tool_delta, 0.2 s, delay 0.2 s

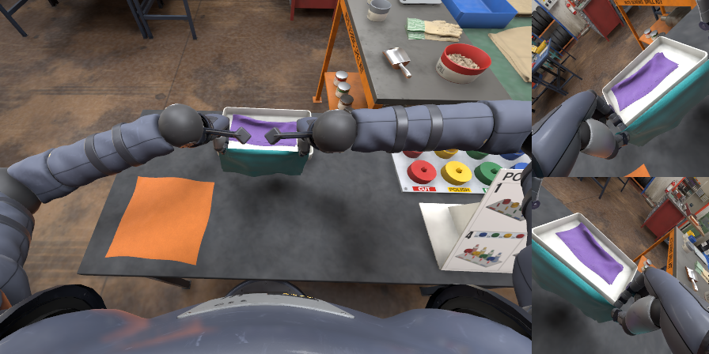R 94 496 365, 0 100 0, -6 0 100, 0, tips 15 40 123, 17 54 124, 7 45 63, -10 43 56, -22 42 51. L -111 497 375, 0 100 0, -18 0 -98, 0, tips 15 -39 123, 17 -54 124, 7 -45 63, -10 -43 56, -22 -42 51. Base. Head 0 60. Camera 1504, 0 87 50, 100 0 0

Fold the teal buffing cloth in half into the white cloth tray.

R505502500t503524489i505477488m500499501r500500500l501499501 L495498500500500500500t503476489i504521489m500500500r500500500l501501501 B500500500 E500500
